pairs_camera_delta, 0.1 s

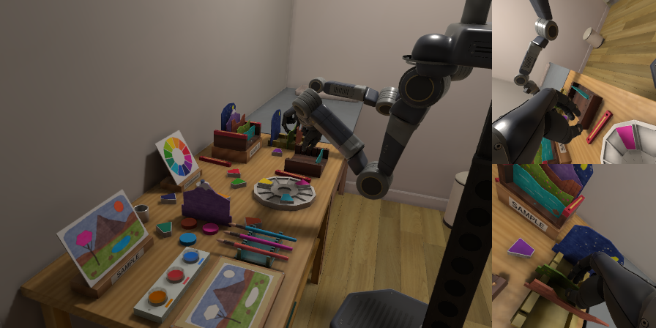R 212 -152 1715, 6 93 37, -93 -7 35, 15, tips 15 32 124, 23 62 125, 6 61 125, -10 40 66, -22 39 60. L 215 -62 1309, -26 72 65, -67 34 -65, 13, tips 15 -33 125, 24 -60 125, 6 -61 126, -10 -40 66, -21 -39 59. Base. Camera 621, 4 -91 -41

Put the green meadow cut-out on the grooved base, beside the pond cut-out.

R: position x=-1 y=+6 z=+3 rotation rx=+0.0 ry=+0.0 rz=+0.1 grip=-1 thumb thumb_x=+0 thumb_y=+0 thumb_z=+0 index index_x=+1 index_y=+0 index_z=+0 middle middle_x=+0 middle_y=+0 middle_z=+0 ring ring_x=+0 ring_y=+0 ring_z=+1 little little_x=+0 little_y=+0 little_z=+0 | L: position x=+0 y=+0 z=+0 grip=+1 thumb thumb_x=+0 thumb_y=+0 thumb_z=+0 index index_x=+0 index_y=+0 index_z=+0 middle middle_x=+0 middle_y=+0 middle_z=+0 ring ring_x=+0 ring_y=+0 ring_z=+0 little little_x=+0 little_y=+0 little_z=+0 | base forward=+0 left=+0 turn_left=+0.0
